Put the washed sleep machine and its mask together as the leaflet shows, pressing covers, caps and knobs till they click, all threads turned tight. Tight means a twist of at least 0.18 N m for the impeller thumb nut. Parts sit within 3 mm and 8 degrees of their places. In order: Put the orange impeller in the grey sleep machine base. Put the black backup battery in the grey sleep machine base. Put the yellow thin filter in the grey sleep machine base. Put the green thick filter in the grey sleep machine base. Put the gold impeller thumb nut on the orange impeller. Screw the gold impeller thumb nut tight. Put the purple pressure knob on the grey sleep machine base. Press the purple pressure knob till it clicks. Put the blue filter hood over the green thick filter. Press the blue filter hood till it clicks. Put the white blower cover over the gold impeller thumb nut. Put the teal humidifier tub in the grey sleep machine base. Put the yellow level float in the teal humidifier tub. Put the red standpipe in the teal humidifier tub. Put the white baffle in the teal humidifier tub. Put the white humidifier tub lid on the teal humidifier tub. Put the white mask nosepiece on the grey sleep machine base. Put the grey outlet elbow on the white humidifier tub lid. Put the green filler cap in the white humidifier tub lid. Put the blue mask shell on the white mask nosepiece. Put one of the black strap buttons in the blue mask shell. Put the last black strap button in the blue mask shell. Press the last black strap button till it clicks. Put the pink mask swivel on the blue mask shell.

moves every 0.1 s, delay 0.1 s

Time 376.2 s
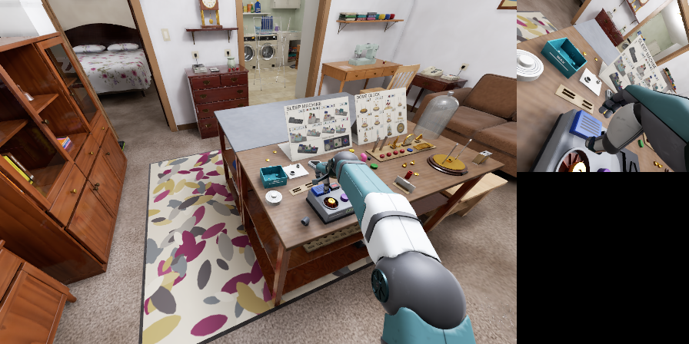C540 R566638399518598507487495599051t515513624i521580626m504580625e555574280 E563540

R498503501500490491500
R498504501500490492500
R499503500500490492500
R499503500501491493500
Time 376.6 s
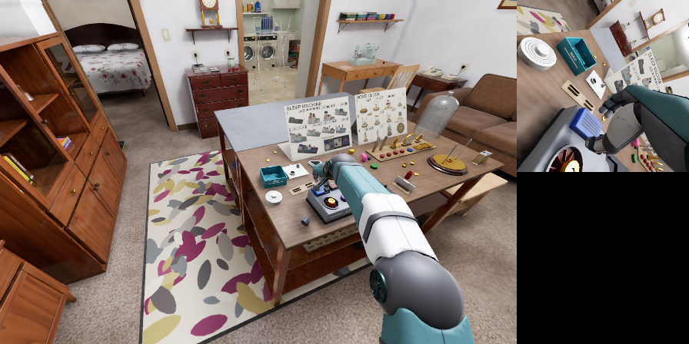C540 R566639399530595512471497596051t515513624i521580626m504580625e554574280 E563540

R499507501501494495500
R499510500500496497500
R500511500
R500510500
